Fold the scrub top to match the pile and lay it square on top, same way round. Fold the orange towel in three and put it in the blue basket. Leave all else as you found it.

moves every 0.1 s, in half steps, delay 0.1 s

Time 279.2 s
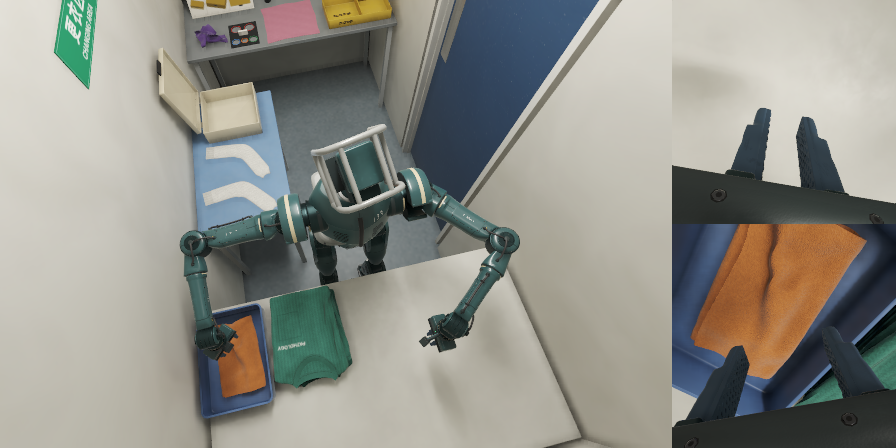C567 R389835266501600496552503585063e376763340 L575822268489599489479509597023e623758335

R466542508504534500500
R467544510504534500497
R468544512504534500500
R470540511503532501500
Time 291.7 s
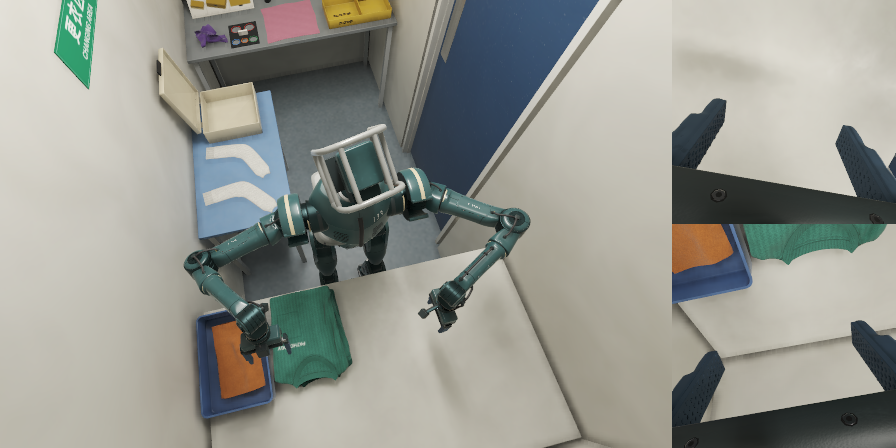C567 R442781255509591460597501525108e384761321 L578809287500598482479517596098e631751349

R571480543493500499500e518486472 L503474542498498495500
R564482542495500498500 L504476540498498495500
R541488528 L502486525498500496500
hold
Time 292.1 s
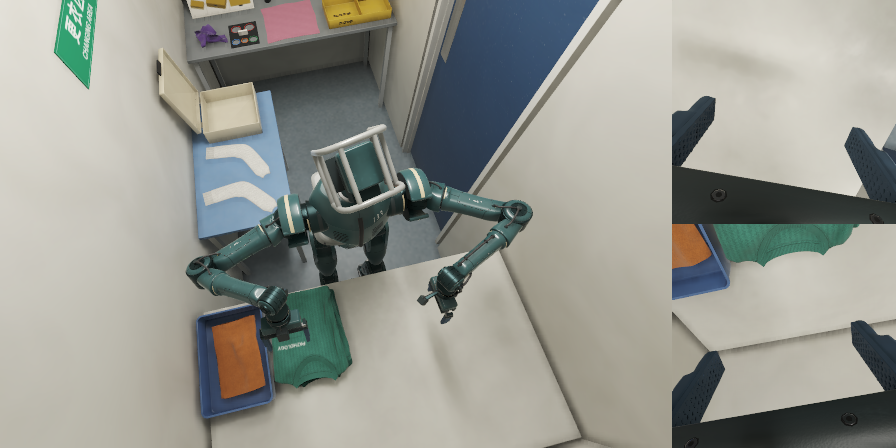C567 R457777264509589456597502524108e388758315 L579803296504598480478520596110e634749355

L500500500
hold
R500500500
hold
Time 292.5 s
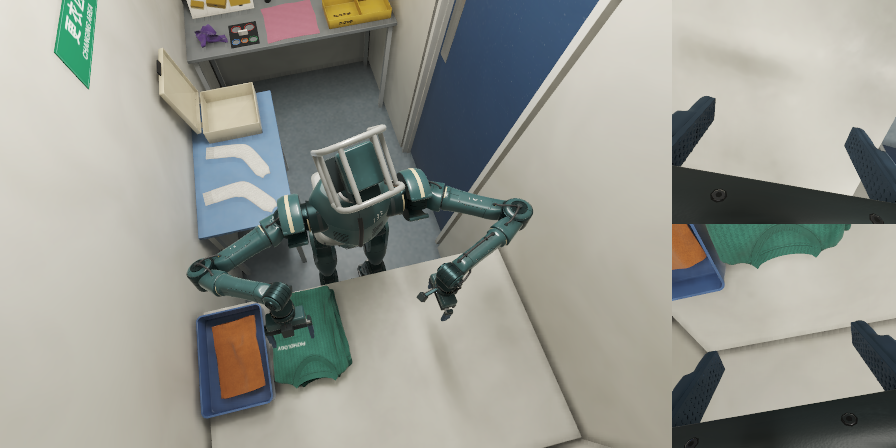C567 R459776265510589456597501524108e389758314 L579803297505598480479521596110e634749356

hold
hold
hold
hold
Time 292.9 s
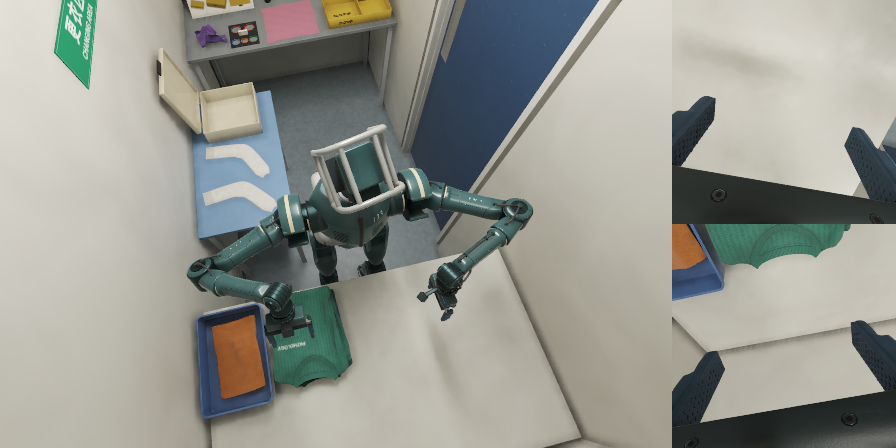C567 R459776265510589456597501524108e389758314 L579803297505598480479521596110e634749356

hold
hold
